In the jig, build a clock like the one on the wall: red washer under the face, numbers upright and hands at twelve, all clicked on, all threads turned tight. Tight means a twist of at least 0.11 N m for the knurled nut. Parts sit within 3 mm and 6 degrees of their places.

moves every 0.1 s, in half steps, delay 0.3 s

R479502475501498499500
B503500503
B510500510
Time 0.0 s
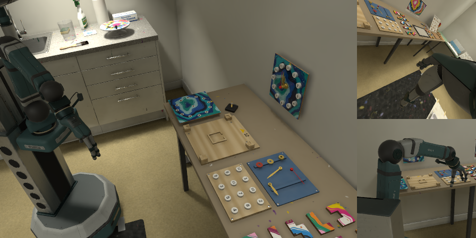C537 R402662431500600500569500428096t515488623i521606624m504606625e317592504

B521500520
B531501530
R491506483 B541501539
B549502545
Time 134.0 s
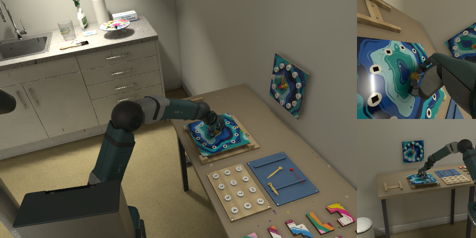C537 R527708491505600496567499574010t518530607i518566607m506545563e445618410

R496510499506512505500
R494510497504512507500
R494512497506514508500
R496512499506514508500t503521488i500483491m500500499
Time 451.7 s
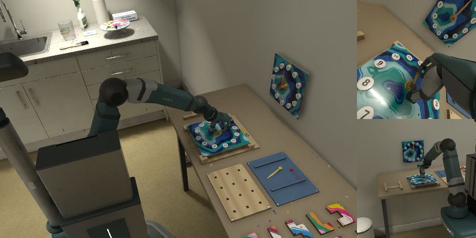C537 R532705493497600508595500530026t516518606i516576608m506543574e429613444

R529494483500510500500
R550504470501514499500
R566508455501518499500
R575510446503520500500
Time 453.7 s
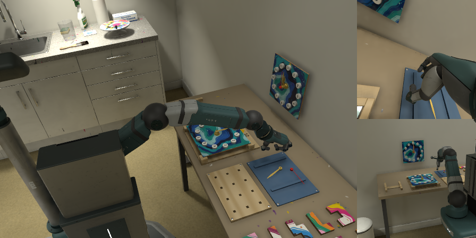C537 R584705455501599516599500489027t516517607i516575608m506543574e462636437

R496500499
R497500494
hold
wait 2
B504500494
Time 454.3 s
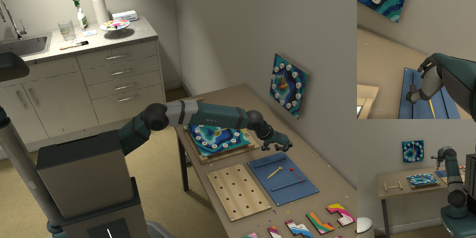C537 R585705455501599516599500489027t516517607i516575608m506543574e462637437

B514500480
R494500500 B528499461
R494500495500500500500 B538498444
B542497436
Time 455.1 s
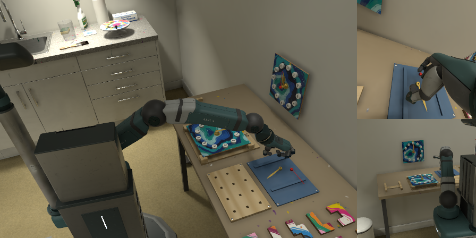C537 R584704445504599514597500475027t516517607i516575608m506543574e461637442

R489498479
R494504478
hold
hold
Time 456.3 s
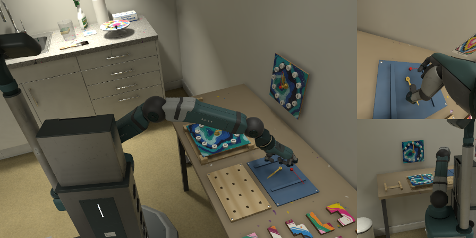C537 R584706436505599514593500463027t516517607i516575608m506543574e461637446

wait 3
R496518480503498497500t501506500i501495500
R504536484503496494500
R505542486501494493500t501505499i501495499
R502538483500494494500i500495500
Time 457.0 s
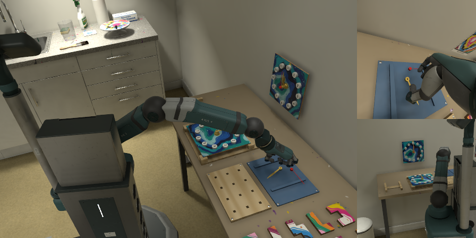C537 R584706436506599515593500462027t516517607i516575608m506543574e461637445

R496534480i500496500
R495530479t500498500i500499500
R494516478t499499500i500498499m500500499
Rt500504500i500499500m499500500
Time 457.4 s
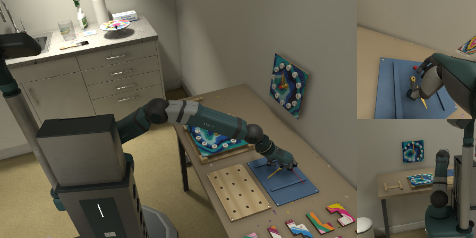C537 R586714438509599514593497464018t517523606i517569608m506543574e463640446

R492502476t500501500i500499500
Ri500499500m500500499
Rt500501500i500497500m500500498
Ri500497499m501500497
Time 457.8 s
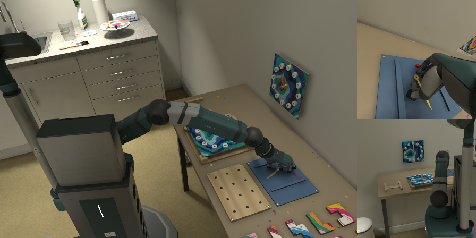C537 R586717438509599514593496464016t517524606i517567608m506543574e464641446

Rm500500497
Rt500502500i500497499m500500497
Rm500500497
Rt500502500i500498500
Rt500502500i500498500
Rm500501499
Rt500502500i500498500
Rt501502500
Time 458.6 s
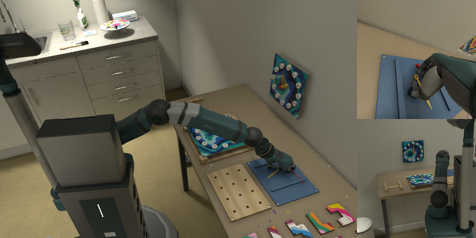C537 R586717438509599514593496464010t517528606i518562607m506543568e464641446

Ri500498500
Rt501502500
Ri500498500
Rt500502500i500498500
hold
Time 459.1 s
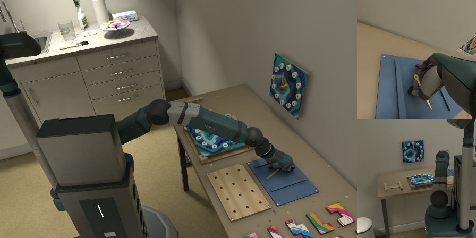C537 R586717438509599514593496464007t517530606i518560607m506544567e464641446

Rt500502500i500498500
Rt500502499
Ri500497499
hold
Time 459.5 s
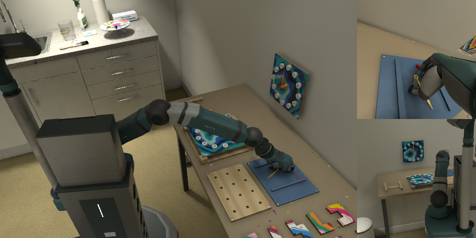C537 R586717438509599514593496464004t518532606i518558607m506544567e464641446

hold
R494486478t500501500
R494470478m500500501
R492450476504500501500
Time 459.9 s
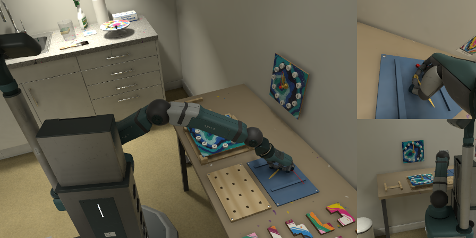C537 R586717438509599514593496464003t518533606i518558607m506544567e464641446

R489438479504500504500i500498500m500499502
R473438494504496504500t500500499
R454450511502492504500m500500502
R434470529502490504500
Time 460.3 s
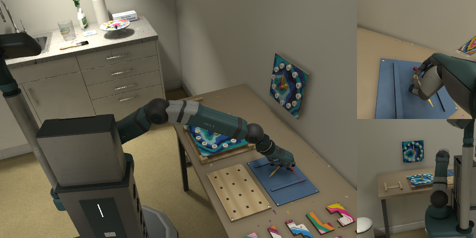C537 R586711438509599514593497464003t518533606i518558607m506544568e463640446

R425492539501486501500
R419500545501484501500t500500501m500500501
R415500550500484503500
R415500550500484503500
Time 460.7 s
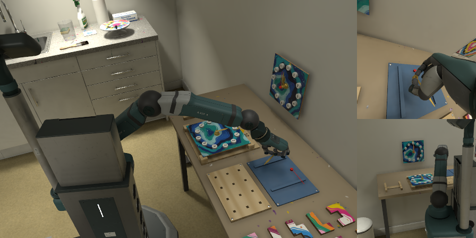C537 R579701445505599515594500467003t518533606i518558608m506544570e456631449

R417500551500482503500
R420500551500482503500t500500499
R421500552500482503500
R420500554499480501500
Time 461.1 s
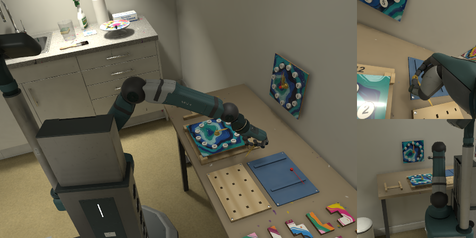C537 R561701459503599513597500477003t518533607i518558608m506544570e442619454

R420498554499480501500
R423498554500480503500
R428500551500480503500
R442500539499482501500
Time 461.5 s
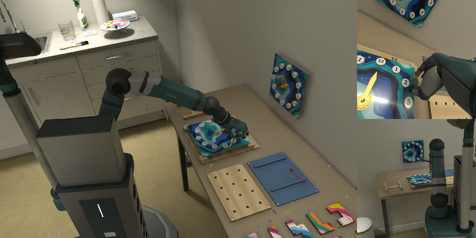C537 R544701474500599511600501490003t518532606i518557608m506544570e429613458

R460498523501488501500
R479498505501494501500
hold
hold
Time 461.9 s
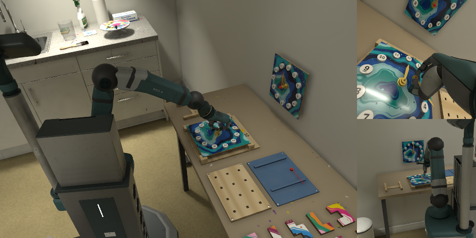C537 R529700487498600509600501504003t518532606i518557608m506544570e418609460

R501500484
hold
hold
R501500482
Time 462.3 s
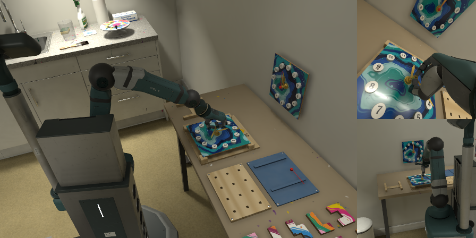C537 R526700490498600509600502507003t518532606i518557608m506544570e416608460

R502500477
R503500476
R502500474
R502500474
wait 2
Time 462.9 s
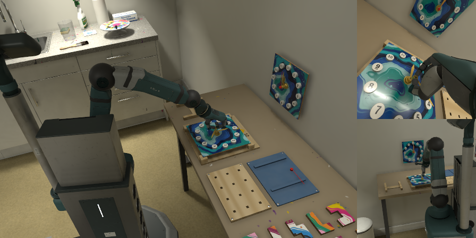C537 R527700489498600509600502506003t518532606i518557608m506544570e416608460

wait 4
R502502489
R504506496501496499500
R504504493
R501502487501498501500
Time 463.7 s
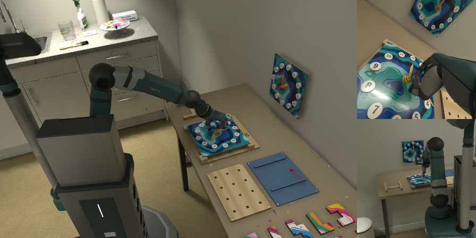C537 R527700489498600509600502506003t518532606i518557608m506544570e416608460

hold
hold
hold
hold
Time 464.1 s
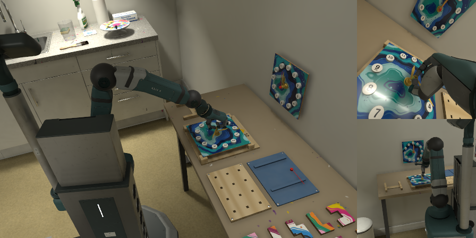C537 R527701490498600508600502507003t518532606i518557608m506544570e417609460

R501500482
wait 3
R499504483
R499508483
R499508483
R499506483
R501504482
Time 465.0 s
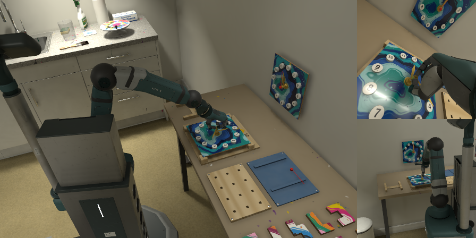C537 R527701490497600508600502507003t518532606i518557608m506544570e417609460

hold
hold
hold
hold
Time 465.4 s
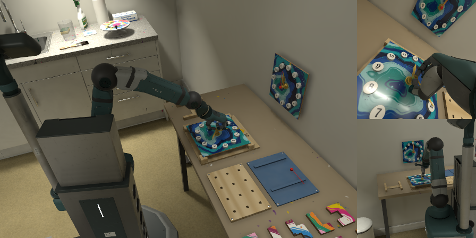C537 R527703490497600508600502507003t518532606i518557608m506544570e418609460

hold
hold
R499504483
R500508486
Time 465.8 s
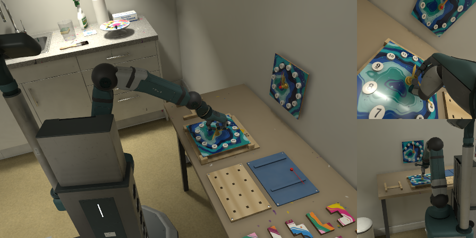C537 R527703490497600508600502507003t518532606i518557608m506544570e418609460

R500510486
R500508486501498499500
hold
R499502483
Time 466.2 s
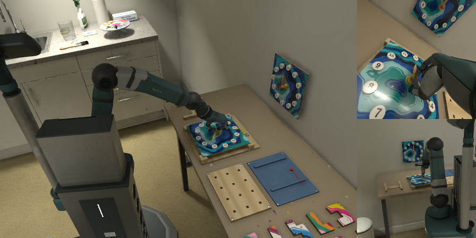C537 R527704490497600509600502507003t518532606i518557608m506544570e418609460

hold
hold
Ri500499499
hold
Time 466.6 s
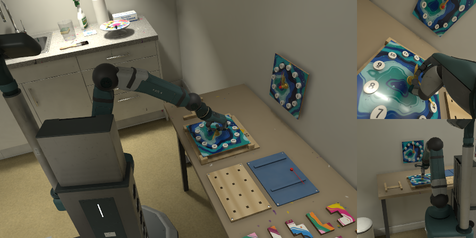C537 R527705491498600508600501508003t518532606i518557608m506544570e419609461

Rt500499500i500501500
Rt500496501i500503500
Rt499494501i499505500
R499498483t499486501i498519499m500500502
R499480483i498516500
R501464482501498499500m500500503
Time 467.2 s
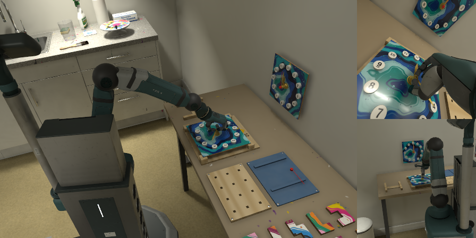C537 R527705491498600508600501508005t518531606i518559608m506544570e419609461

R498472476498494493500t499498499
R493490472495490490500
R490502469494488486500m500500501
R490508466494488486500
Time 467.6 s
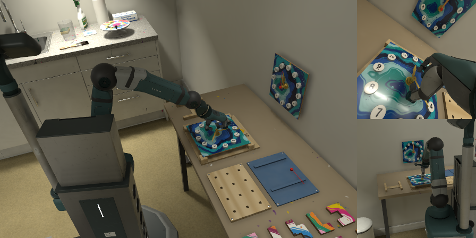C537 R527701491498600508600501508026t517518607i516575608m506544572e417609460

R492520468497492489500
R499528472498496493500
R509524467500500497500
R520512461500504500500
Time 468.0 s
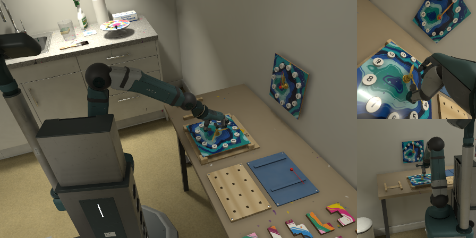C537 R526700488507600503598493516027t516518606i516576608m506543574e413608459

R526502461
R527500462501504499500
R531500466
R532500472501502501500
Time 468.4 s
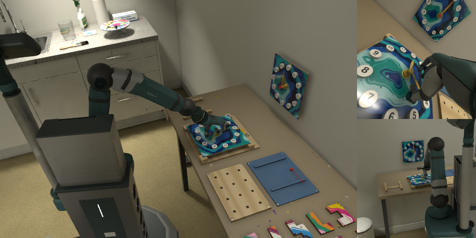C537 R527705485510599502598490516027t516518606i516576608m506543574e415608459

R530500479
R529500483
R528500488501498499500
R524500492
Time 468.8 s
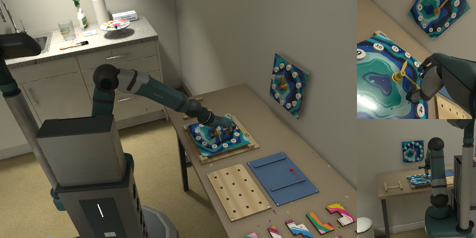C537 R534705482510600501599490513027t516518606i516576608m506543574e420610459

R518500495501496499500
R517500497
R515498498501496499500
R511500500
